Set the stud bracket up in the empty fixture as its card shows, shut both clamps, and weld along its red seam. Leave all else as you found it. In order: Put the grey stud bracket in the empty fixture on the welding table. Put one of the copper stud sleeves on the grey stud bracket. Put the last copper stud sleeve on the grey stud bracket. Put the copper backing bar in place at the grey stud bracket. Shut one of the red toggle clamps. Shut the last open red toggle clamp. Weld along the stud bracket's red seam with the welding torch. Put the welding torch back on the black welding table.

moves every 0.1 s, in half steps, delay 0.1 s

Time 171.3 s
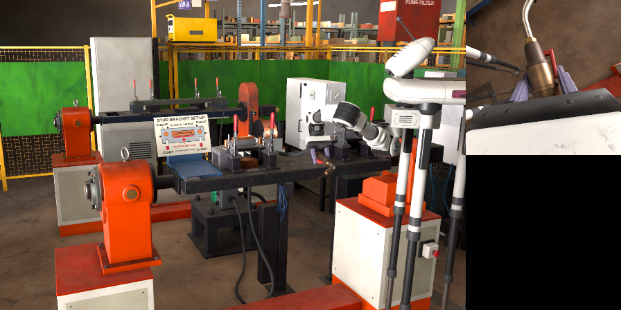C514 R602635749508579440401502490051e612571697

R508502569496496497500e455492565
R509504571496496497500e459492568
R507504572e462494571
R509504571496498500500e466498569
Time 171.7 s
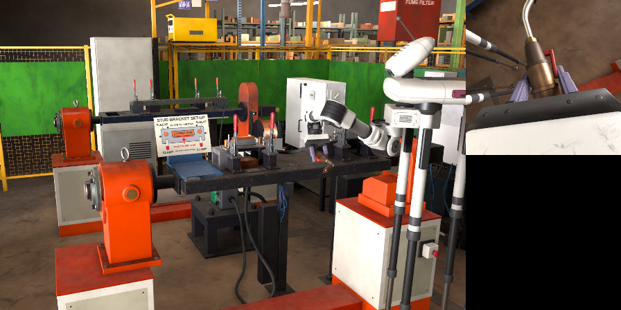C514 R603636765509580440401502487051e602570712

R508504569496496500500e469502570
R508506569e471504571
R504506571495498498500e476506571
R504506569495498498500e477510568
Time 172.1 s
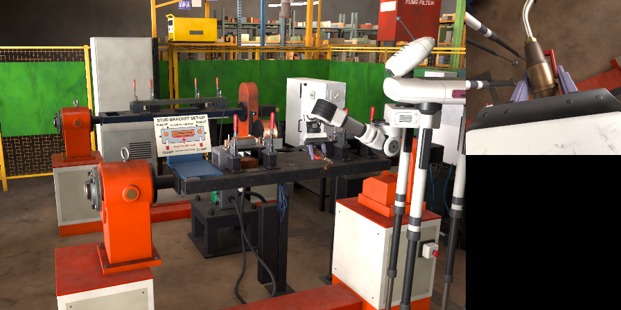C514 R605638781510580441401502485051e596571727

R504506569495498498500e479512567
R501508568495498498500e482512566
R499508564e488512563
R498508563495498498500e490514560
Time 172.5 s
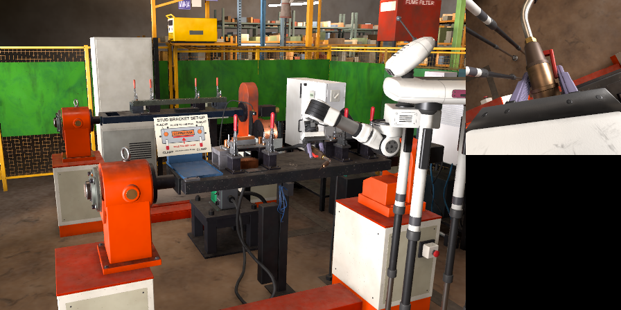C514 R605639796511581442402501483051e592574742

R498510561e491516557
R497510559495500498500e493518556
R496510557495500498500e496518553
R494510558e500516557
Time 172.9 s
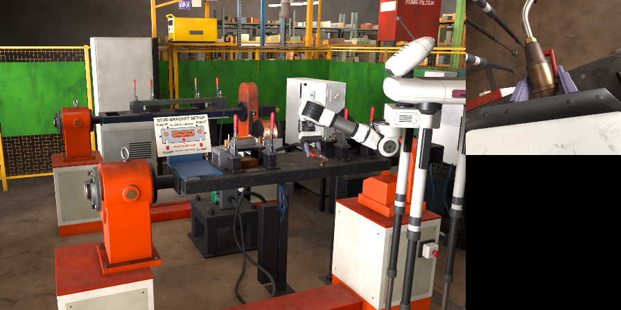C514 R604641810512581443402501481051e590577755

R494510558495500498500e506508561
R494510558e508510560
R494510558496500497500e508514556
R494512558e508522554
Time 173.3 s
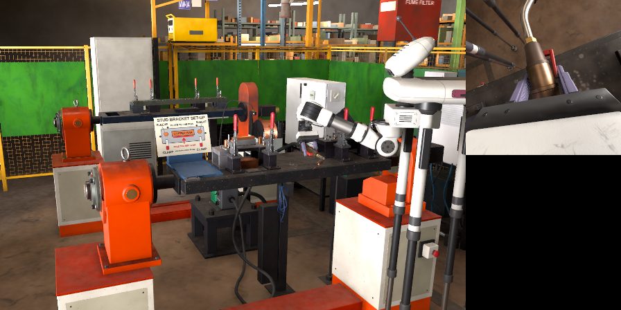C514 R602643823513582444402501479051e591579767

R493512556e510524555
R491512557495502498500e513526556
R492512559496500500500e515528555
R491512557e516526554
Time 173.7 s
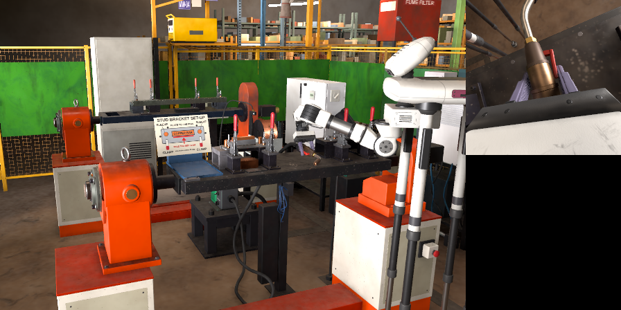C514 R600646837514582444402502478051e593584780

R491512553e519524551
R490510549e521520545
R489510547500502500500e526510541
R486510546e528500542
